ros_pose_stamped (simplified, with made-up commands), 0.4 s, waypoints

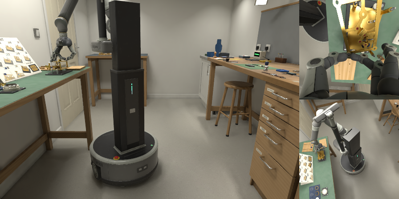R 280 340 979, 0 0 -100, 52 85 0, 7, tips 0 -17 158, 30 102 173, 0 14 160, -30 102 173. Base. Camera -1386 684 1130, 79 -54 -30, -57 -82 0
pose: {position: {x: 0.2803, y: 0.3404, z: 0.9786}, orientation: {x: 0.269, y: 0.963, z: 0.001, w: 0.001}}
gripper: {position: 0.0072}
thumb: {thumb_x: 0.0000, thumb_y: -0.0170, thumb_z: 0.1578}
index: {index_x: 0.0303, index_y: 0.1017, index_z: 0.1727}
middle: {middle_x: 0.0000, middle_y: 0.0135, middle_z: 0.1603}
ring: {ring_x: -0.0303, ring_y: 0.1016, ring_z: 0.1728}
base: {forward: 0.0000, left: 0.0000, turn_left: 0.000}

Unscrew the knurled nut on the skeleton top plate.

pose: {position: {x: 0.2804, y: 0.3406, z: 0.9781}, orientation: {x: 0.281, y: 0.960, z: 0.001, w: 0.001}}
gripper: {position: 0.0039}
thumb: {thumb_x: 0.0000, thumb_y: -0.0165, thumb_z: 0.1569}
index: {index_x: 0.0303, index_y: 0.1000, index_z: 0.1732}
middle: {middle_x: 0.0000, middle_y: 0.0120, middle_z: 0.1597}
ring: {ring_x: -0.0303, ring_y: 0.0999, ring_z: 0.1733}
base: {forward: -0.0001, left: 0.0000, turn_left: 0.000}
